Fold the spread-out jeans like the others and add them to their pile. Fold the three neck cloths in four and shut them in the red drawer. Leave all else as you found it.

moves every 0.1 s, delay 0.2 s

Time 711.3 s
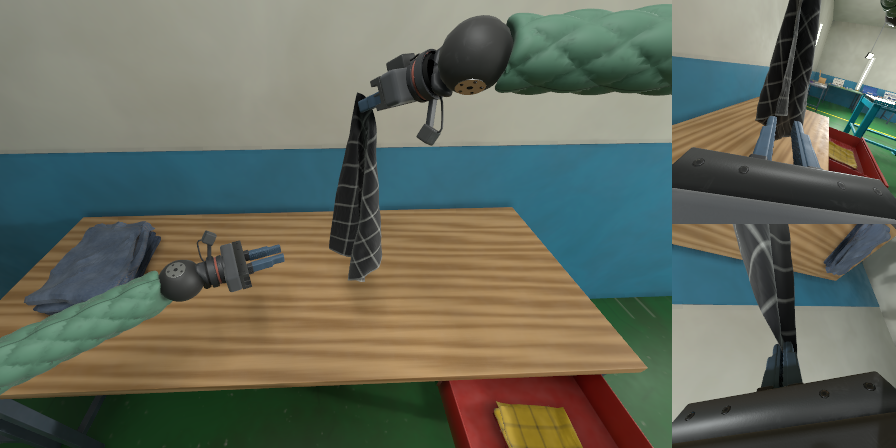C541 R512546390445550566421494439002e660511309 L467624367592503540540500408022e322617261 E500540

R501499499494517498500
R501499498495517497500
R501499498495518497500e472479516
R502499498494518498500
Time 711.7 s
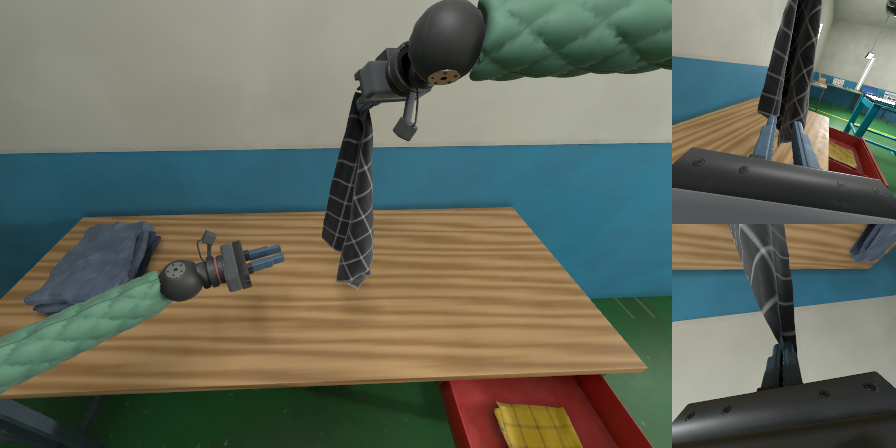C541 R512546390465558574408492462002e652504315 L467624367592503540540500408022e322617261 E500540

R502498498494518498500
R503498498495517498500
R503499498495517498500
R504499497495518498500e471484512
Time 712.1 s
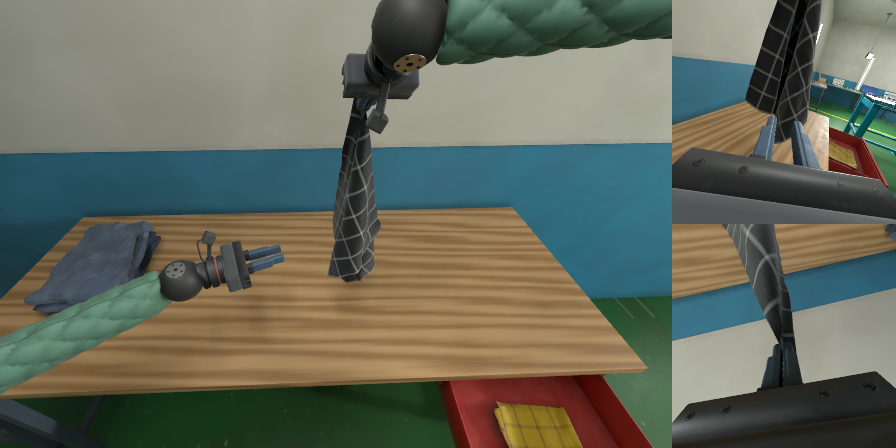C541 R512546390488565575401494489002e641495320 L467624367592503540540500408022e322617261 E500540

R504498497495518498500e472484511
R503498497494517498500e472488512
R503498496494517499500
R504498496495517501500
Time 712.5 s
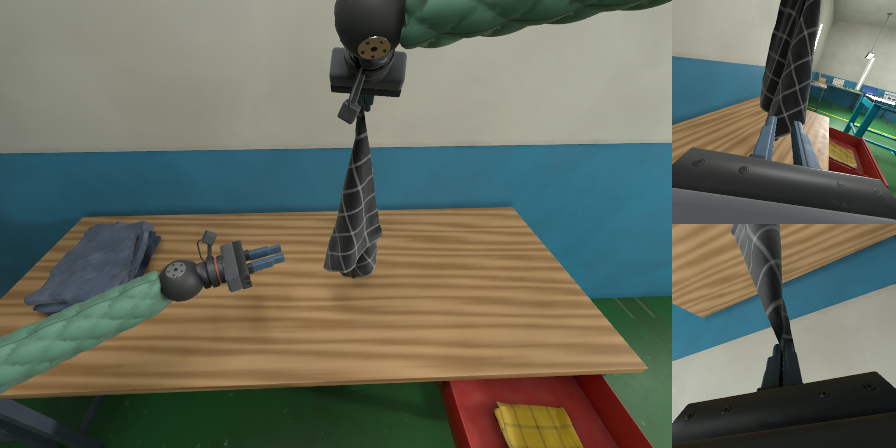C541 R513546390509571570401497516002e630487324 L467624367592503540540500408022e322617261 E500540

R504499497495517503500
R504499498495517505500
R503498498496517506500
R502498498496517506500e487501508
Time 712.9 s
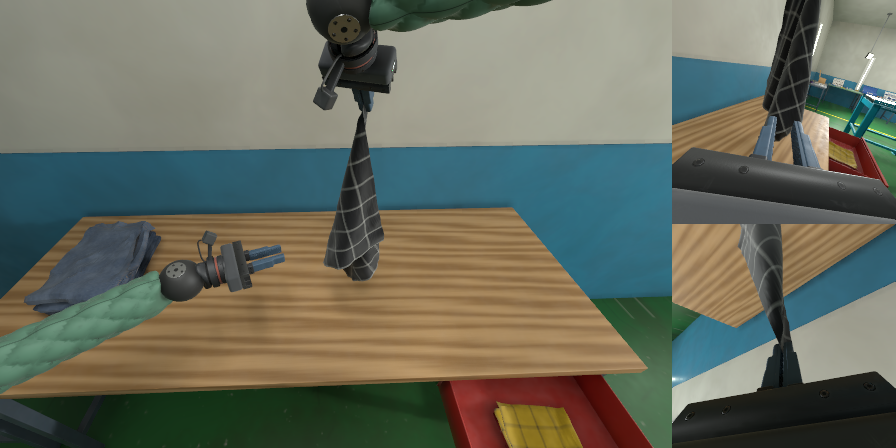C541 R514546389525577559409498541002e622484327 L467624367592503540540500408022e323617261 E500540

R502499498496516506500
R502499498495517506500
R502498498495517506500
R501498499496516506500
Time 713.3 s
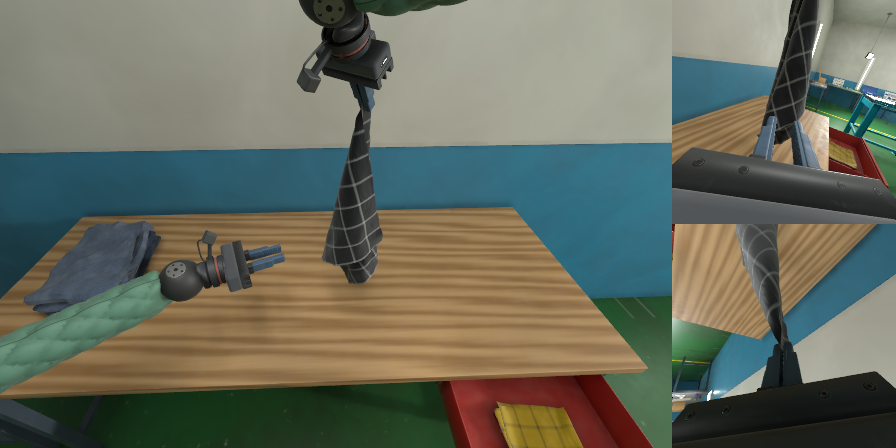C541 R515546389531583547422493562002e618484329 L467624366592503540540500408022e322617261 E500540

R501499499496516506500e491504508
R502499499496517506500
R502498499496517506500
R501499499496517506500
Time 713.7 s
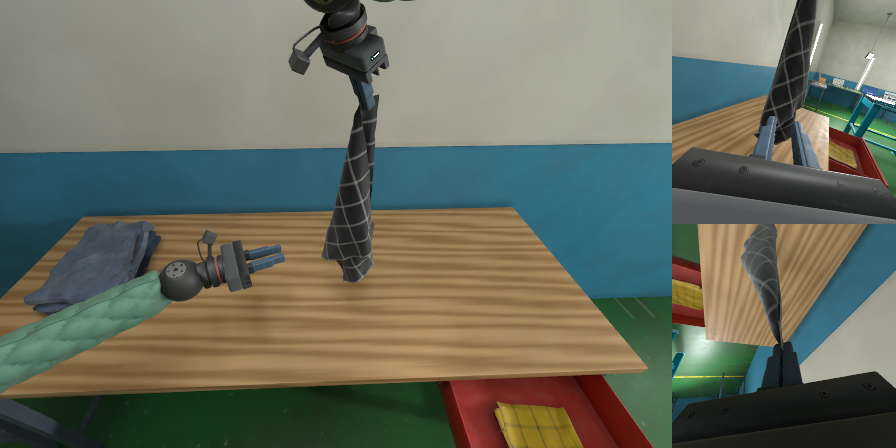C541 R515546389533588533441492581002e616485331 L467624366592503540540500408022e323617261 E500540

R501498499496517506500
R501499499495516507500e495506507
R501499499495516507500
R500498499496517506500
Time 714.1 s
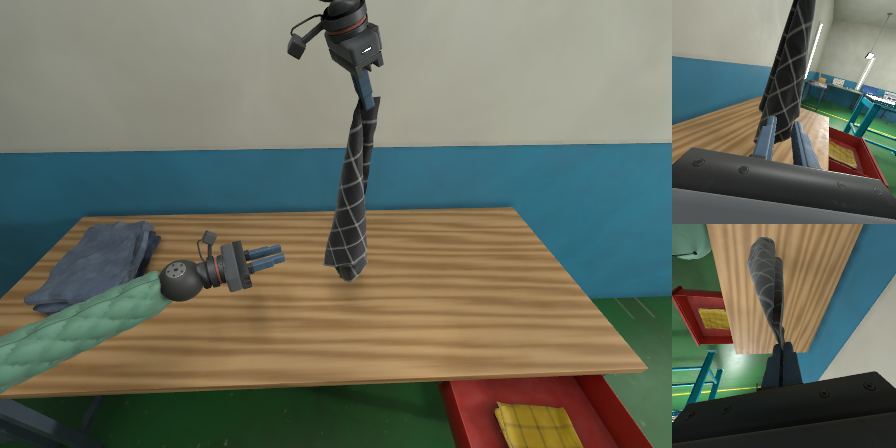C541 R515546389532593518465493593002e615486332 L467624366592503540540500408022e323617261 E500540

R500499499496517506500
R500499499496517505500
R501498498497517502500e492502505
R501498498498518499500
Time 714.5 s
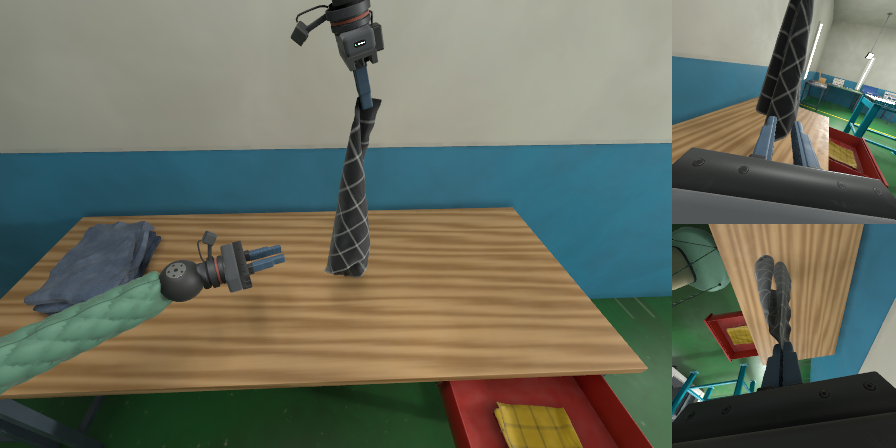C541 R514546389526597505490498599002e616488334 L467624366592503540540500408022e323617261 E500540

R501498498499518498500
R502498498499518498500
R502498499499518498500e487497505
R502499499499518497500
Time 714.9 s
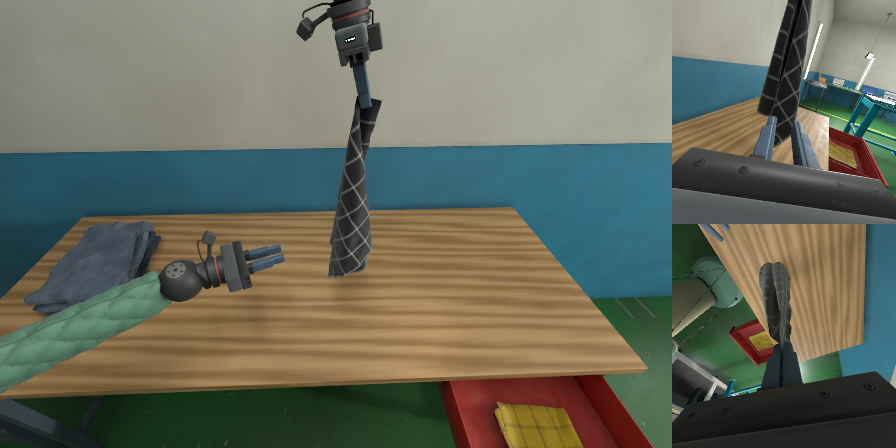C541 R514546389525597494517501599002e613487334 L467624366592503540540500408022e322617261 E500540

R502499499499518497500
R502499499499518498500
R502499498499517498500e489500505
R501498498499518498500
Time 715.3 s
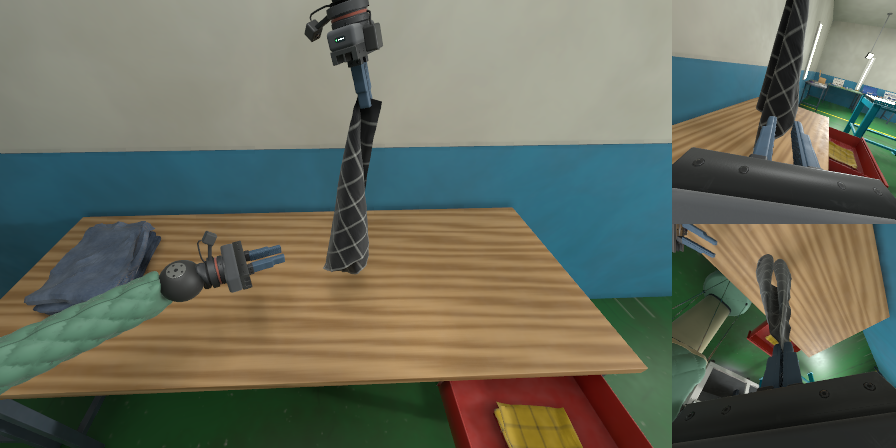C541 R514546389526595486543502590002e611485334 L467624366592503540540500408022e323617261 E500540

R501498498499518498500
R501499498498518497500e489500505
R501499498498518497500
R501498499499517498500
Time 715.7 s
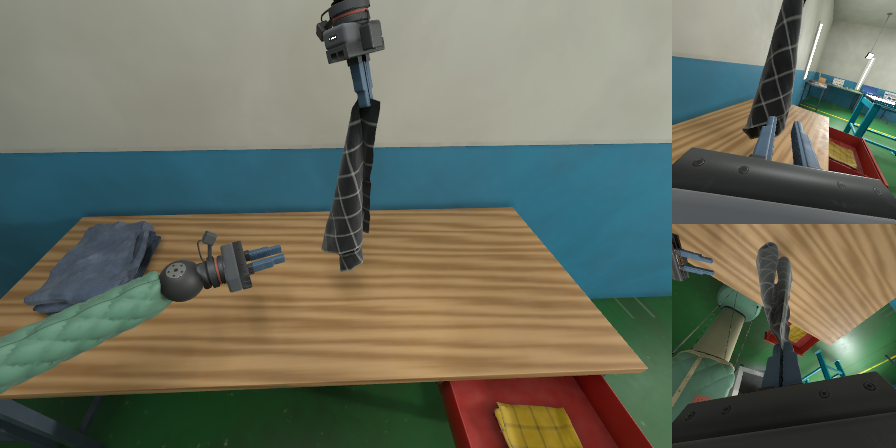C541 R514546389524594477566501575002e609484334 L467624366592503540540500408022e323617261 E500540

R501499498499514499500
R501499498500510499500
R502499498500506499500
R502498499500502500500
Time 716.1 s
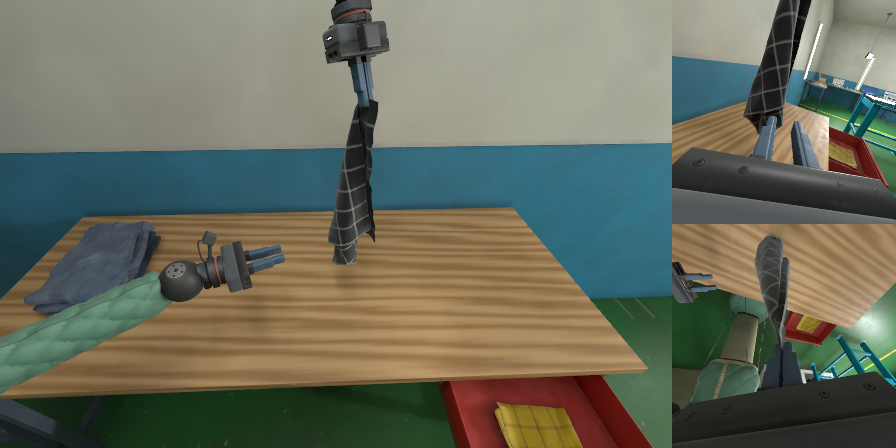C541 R514546389521593469583500556002e608483334 L467624366592503540540500408022e323617261 E500540

R501498499
hold
hold
hold
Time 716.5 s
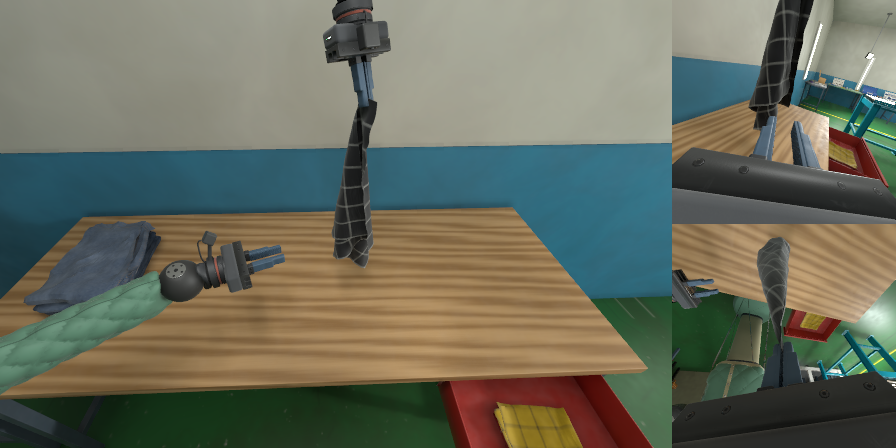C541 R514546389520593468585500552002e608483334 L467624366592503540540500408022e323617261 E500540

R503499499
hold
hold
hold
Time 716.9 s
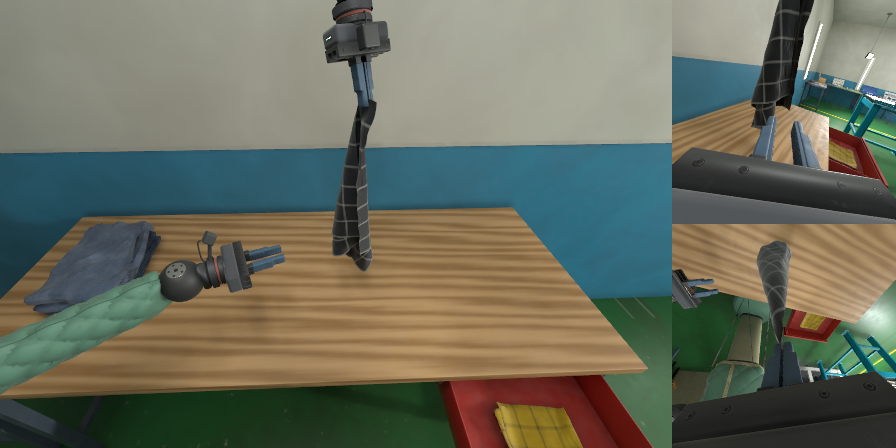C541 R514546389520593468585500552002e608483334 L467624366592503540540500408022e323617261 E500540

hold
hold
hold
hold
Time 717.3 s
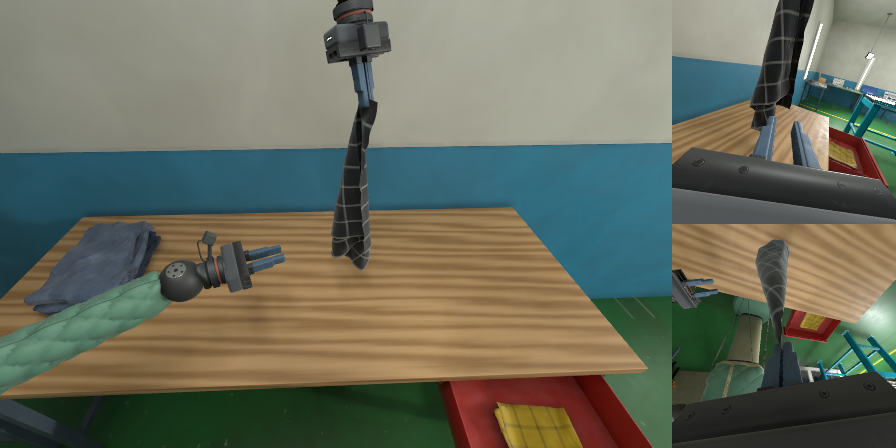C541 R514547389520593468585500552002e608483334 L467624366592503540540500408022e323617261 E500540

hold
hold
hold
hold
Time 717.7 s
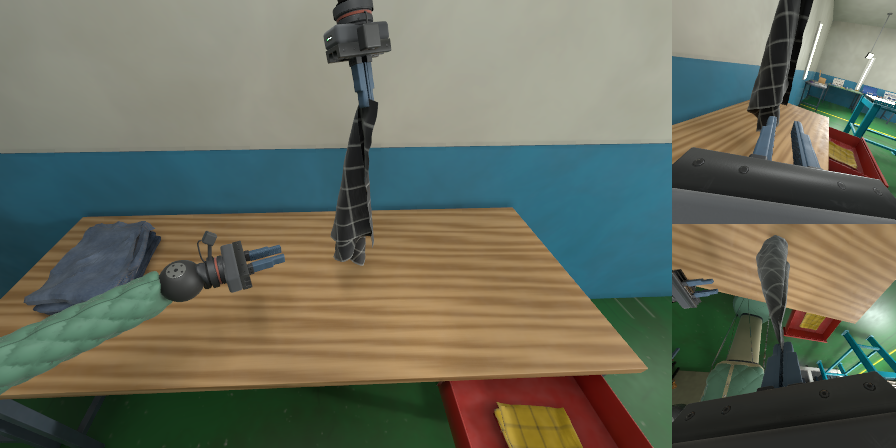C541 R514547389520593468585500552002e608483334 L467624366592503540540500408022e323617261 E500540

hold
hold
hold
hold
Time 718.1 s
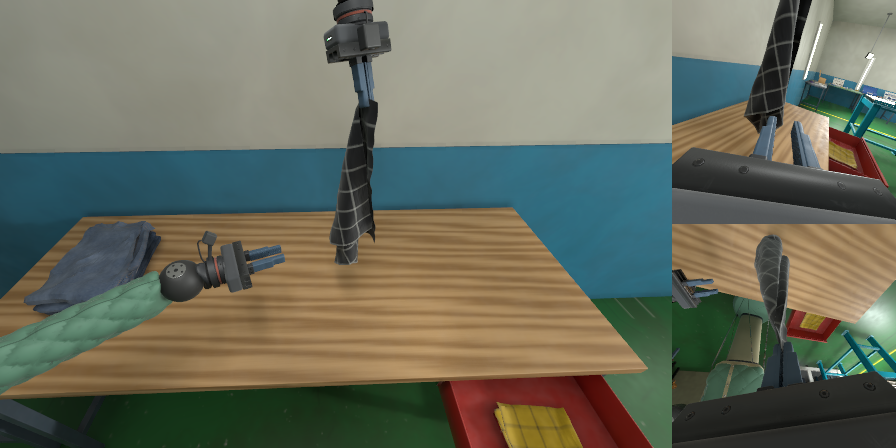C541 R514547389520593468585500552002e608483334 L467624366592503540540500408022e323617261 E500540

hold
hold
hold
hold
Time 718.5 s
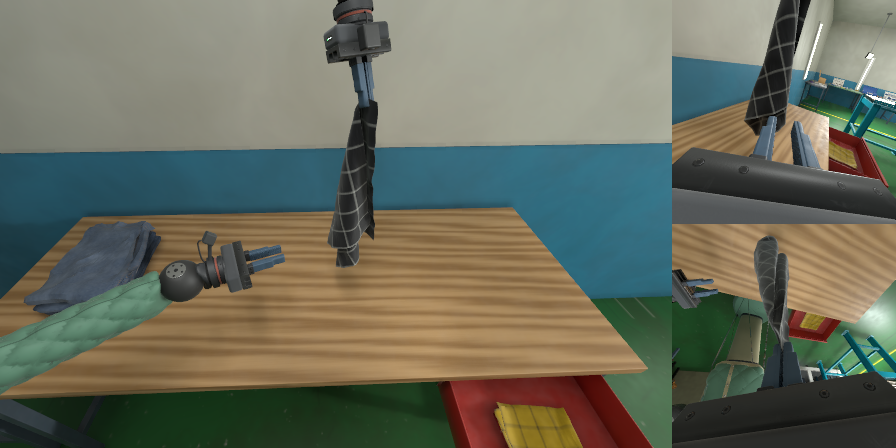C541 R514547389520593468585500552002e608483334 L467624366592503540540500408022e323617261 E500540

hold
hold
hold
hold
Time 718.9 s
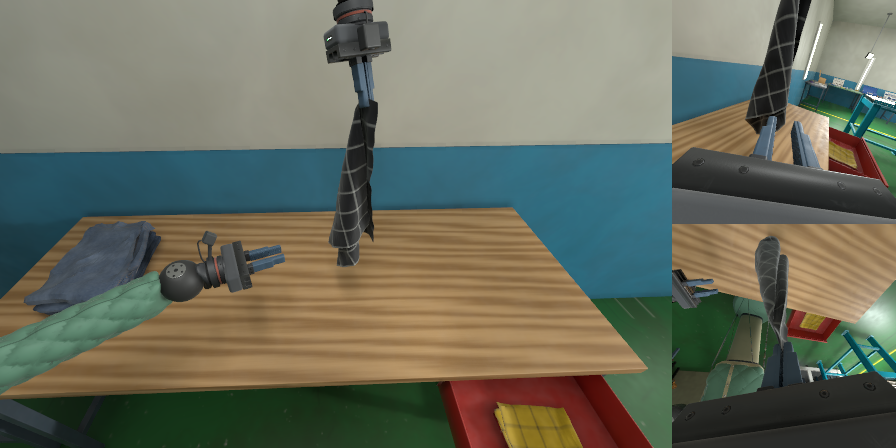C541 R514547389520593468585500552002e608483334 L467624366592503540540500408022e323617261 E500540

hold
hold
hold
hold
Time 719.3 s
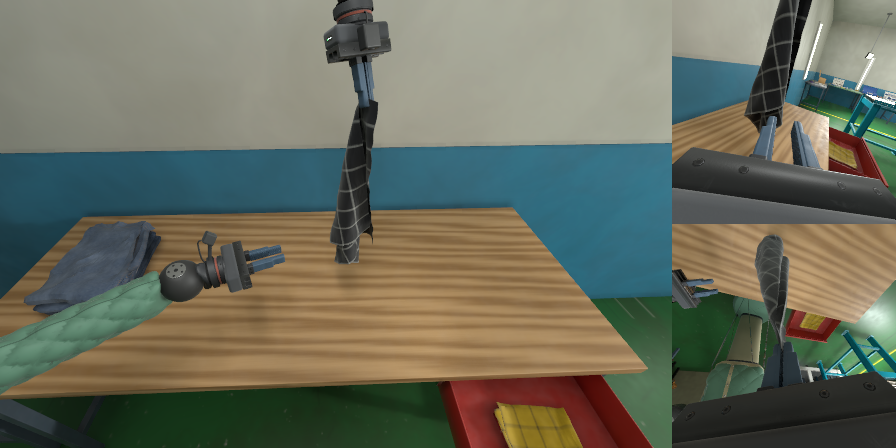C541 R514547389520593468585500552002e608483334 L467624366592503540540500408022e323617261 E500540

hold
hold
hold
hold
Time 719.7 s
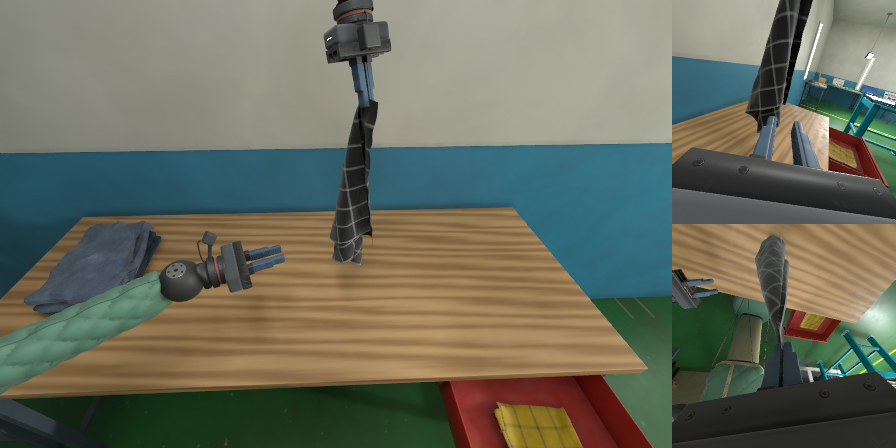C541 R514547389520593468585500552002e608483334 L467624366592503540540500408022e323617261 E500540

hold
hold
hold
hold
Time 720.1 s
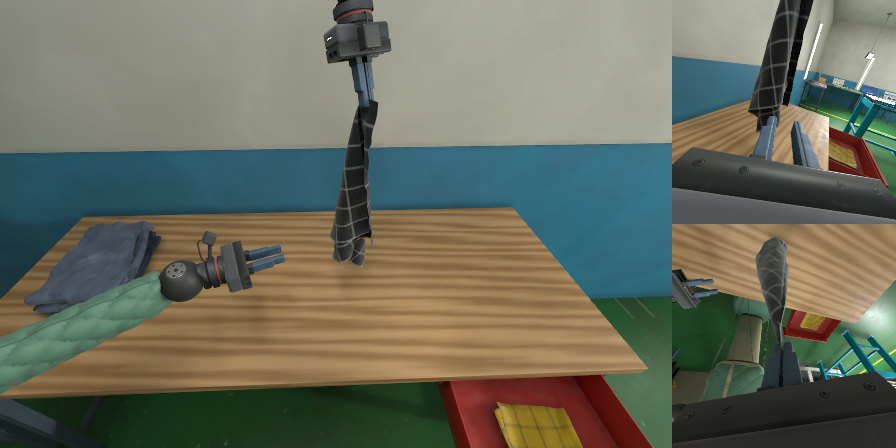C541 R514547389520593468585500552002e608483334 L467624366592503540540500408022e323617261 E500540

hold
hold
hold
hold
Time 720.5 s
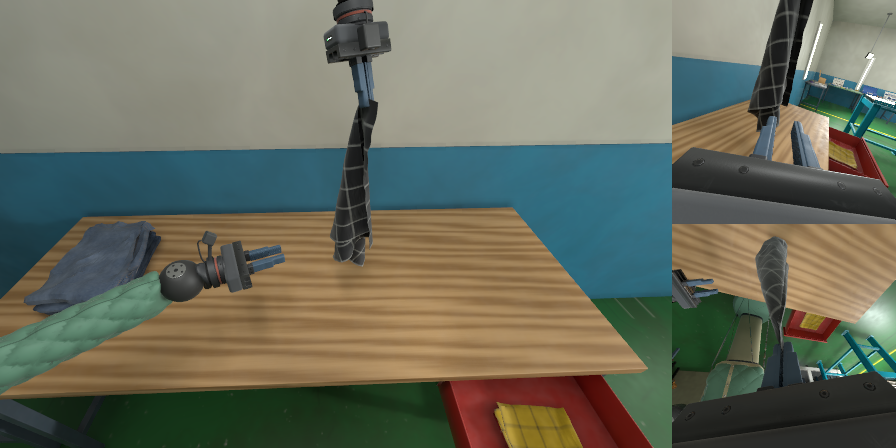C541 R514547389520593468585500552002e608483334 L467624366592503540540500408022e323617261 E500540

hold
hold
hold
hold
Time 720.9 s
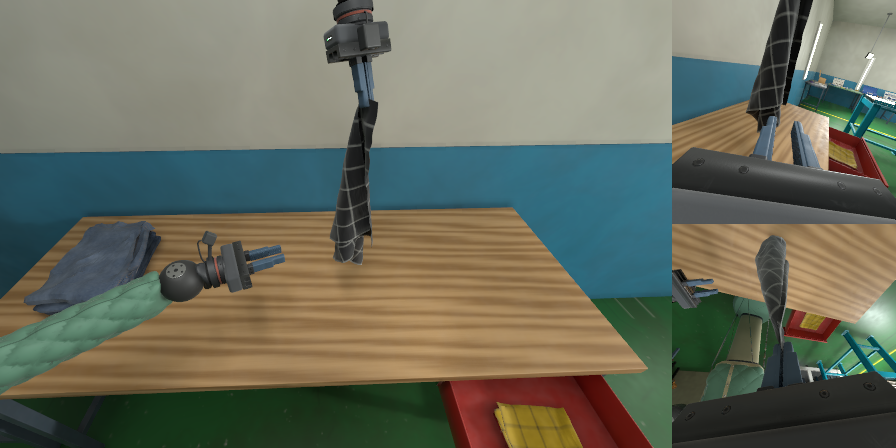C541 R514547389520593468585500552002e608483334 L467624366592503540540500408022e323617261 E500540

hold
hold
hold
hold
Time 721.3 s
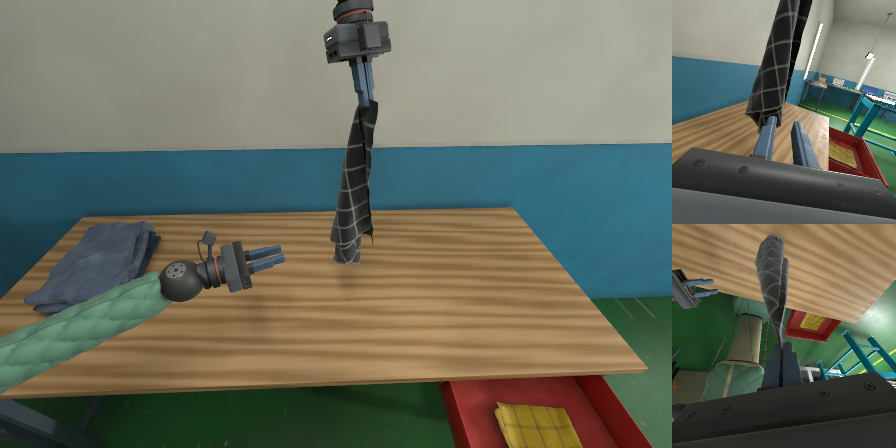C541 R514547389520593468585500552002e608483334 L467624366592503540540500408022e323617261 E500540

hold
hold
hold
hold
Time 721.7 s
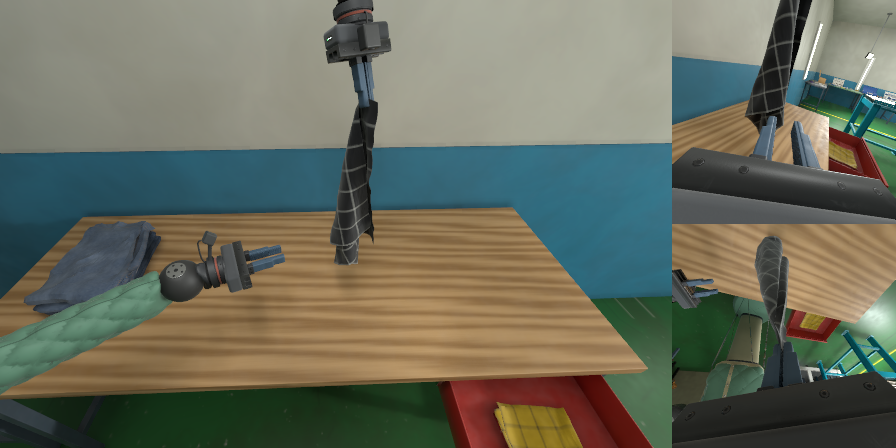C541 R514547389520593468585500552002e608483334 L467624366592503540540500408022e323617261 E500540

hold
R502498498499504500500e492501504
R502498498498507500500
R501498498498511500500
R501499499497514500500
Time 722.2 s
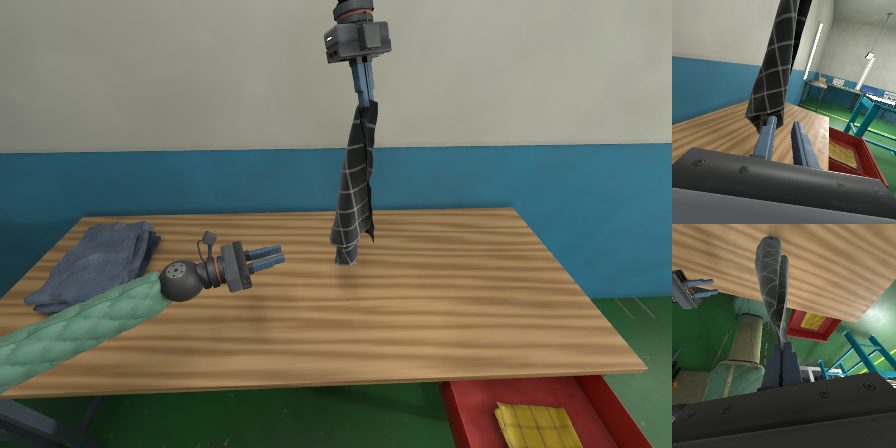C541 R514546389519592467587500550002e608482333 L467624366592503540540500408022e323617261 E500540

R502499499496516500500
R502499499496516500500e496505505
R501498498496516500500
R501498498496516500500
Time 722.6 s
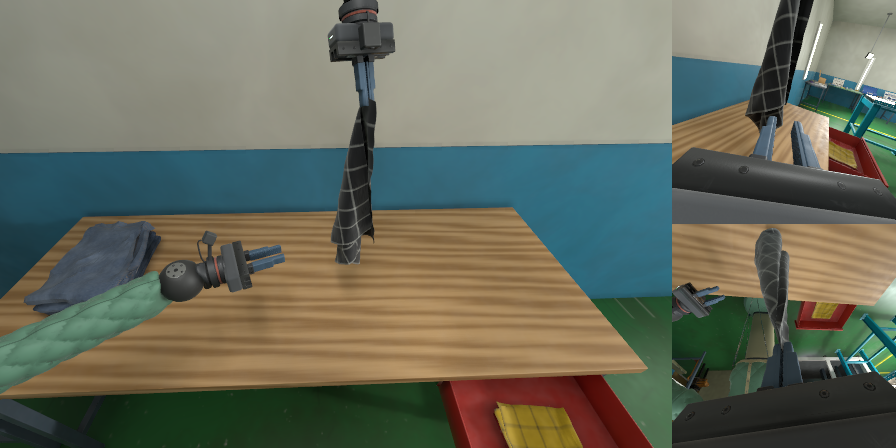C541 R514546389512591460595502532002e609483334 L467624366592503540540500408022e323617261 E500540

R501498498496516500500
R501499498496516500500e498504504
R501499498497516500500
R502499498497515500500e504513507
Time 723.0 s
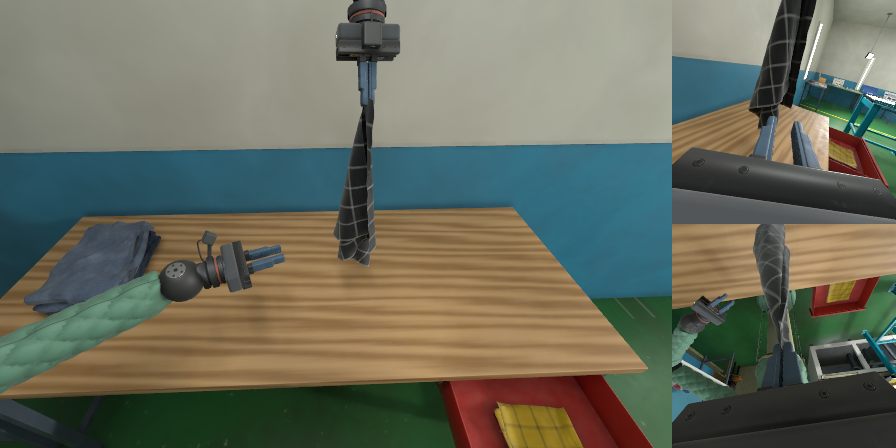C541 R514546389502588452600503508002e610484333 L467624366592503540540500408022e322617261 E500540

R502498498496515500500e508521510
R502499499496516500500
R501499499496516500500e508517507
R501498498496516500500e511523508
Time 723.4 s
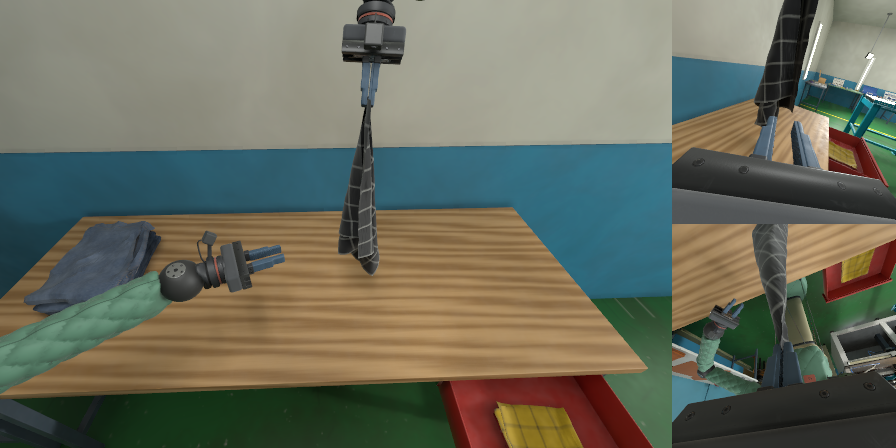C541 R514546389490585448599502485002e615487333 L467624366592503540540500408022e323617261 E500540

R501499498496515501500e513527508
R501498498496515503500e515529508
R501499499495515505500e516531507
R501499499495515506500e516531506
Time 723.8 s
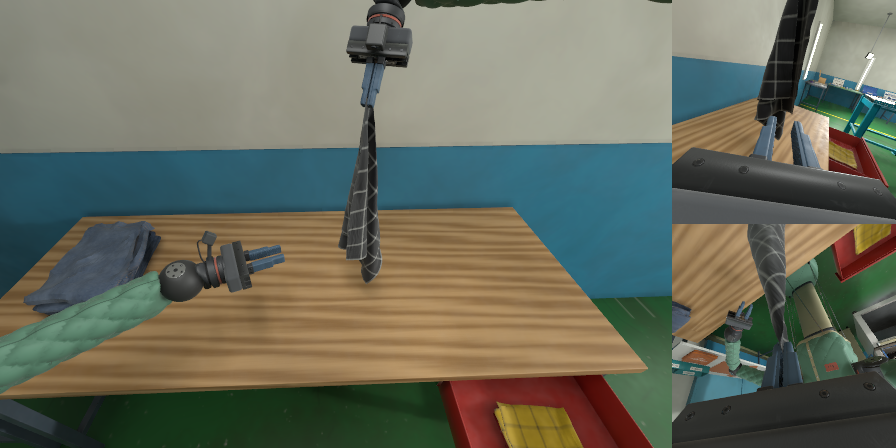C541 R514546389478582447592500461002e622494333 L467624366592503540540500408022e322617260 E500540

R501498498495514506500e517535506
R501498498495514506500e516534505
R501499498494515506500e516533503
R501498498494514506500e515532502
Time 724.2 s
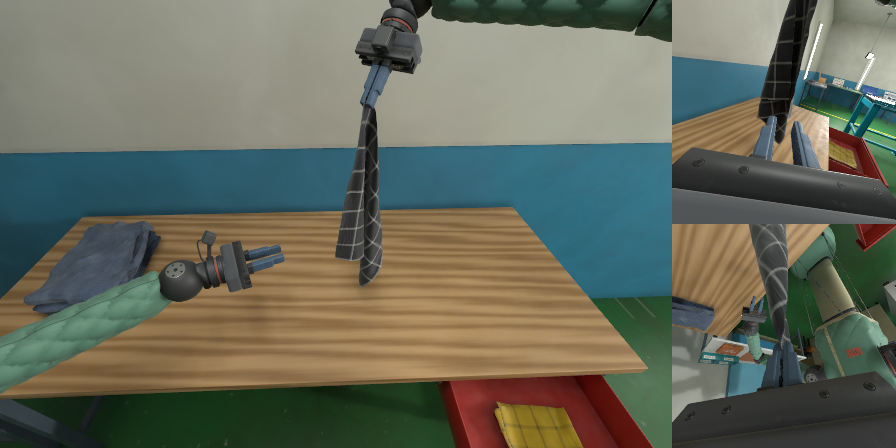C541 R514546389460576448581503442002e632506333 L467624366592503540540500408022e322617260 E500540

R501499498495514506500e515531500
R501499499495515506500e515532499
R502498499495515506500e515533498
R502498499495514506500e513531498
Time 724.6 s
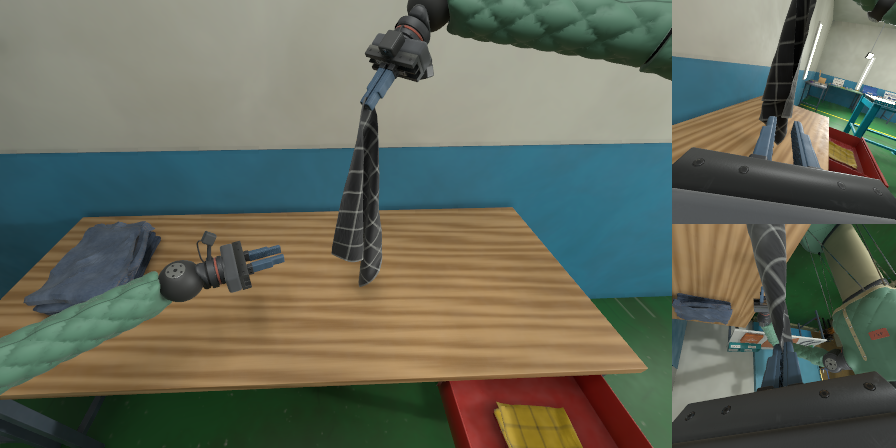C541 R513546389443568453567504425002e641519332 L467624366592503540540500408022e322617260 E500540

R502499499494514506500e513532497
R502499498495514506500e512529496
R502499498496512505500
R502498499497508503500
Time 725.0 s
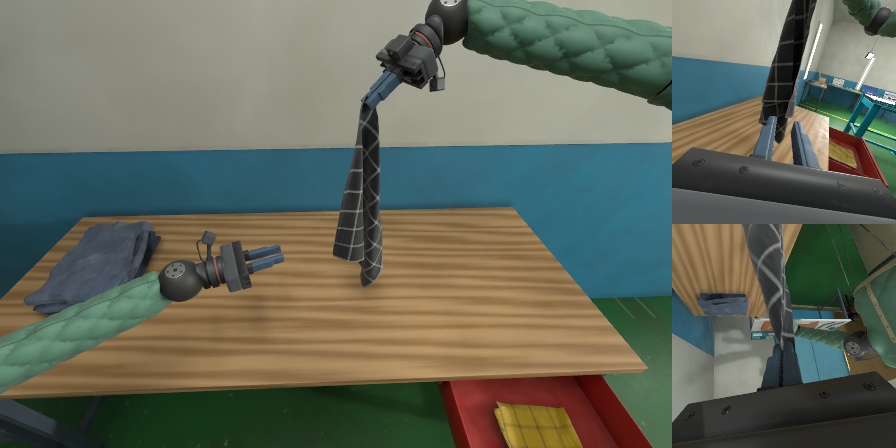C541 R513546389430560461551503414002e649531329 L467624366592503540540500408022e322617260 E500540

R501499499498504501500
hold
hold
hold
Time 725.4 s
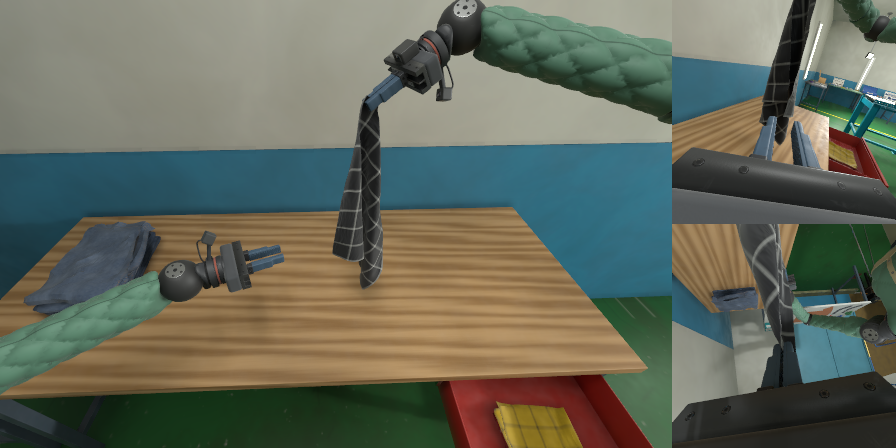C541 R514546389421553469537500407002e653536325 L467624366592503540540500408022e322617260 E500540

R501498498
hold
hold
hold
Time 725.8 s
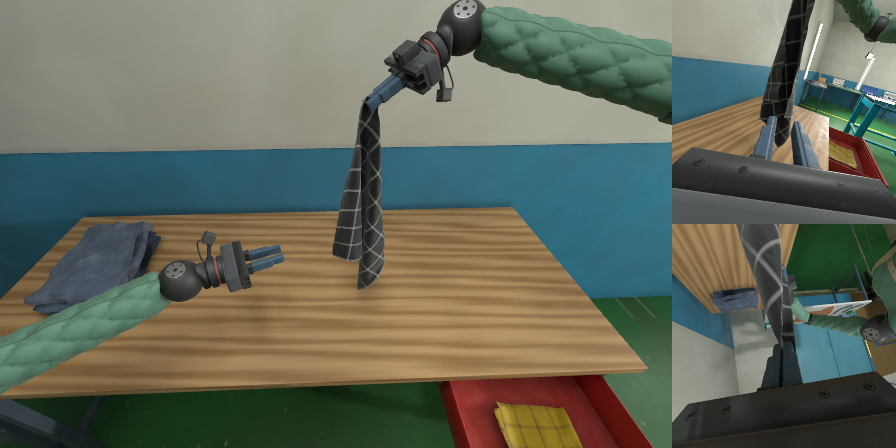C541 R514546389421553469536500407002e653536325 L467624366592503540540500408022e322617260 E500540

hold
hold
hold
hold
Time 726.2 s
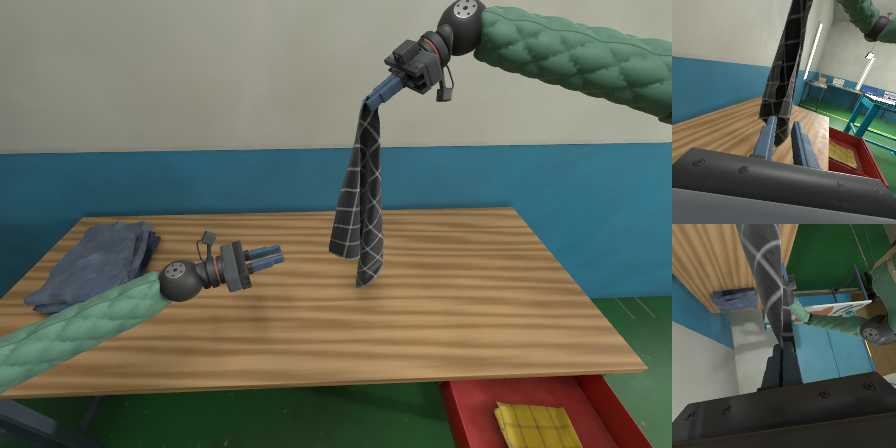C541 R514546389421553469536500407002e653536325 L467624366592503540540500408022e322617260 E500540

hold
hold
hold
hold
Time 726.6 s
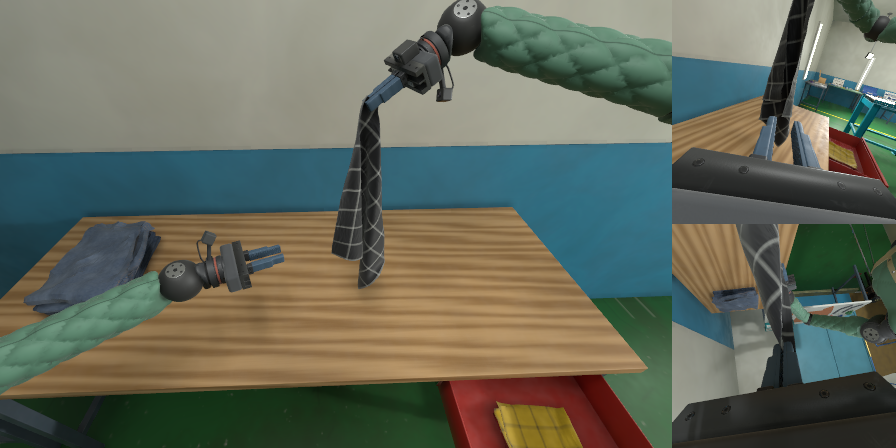C541 R514546389421553469536500407002e653536325 L467624366592503540540500408022e322617260 E500540

hold
hold
hold
hold
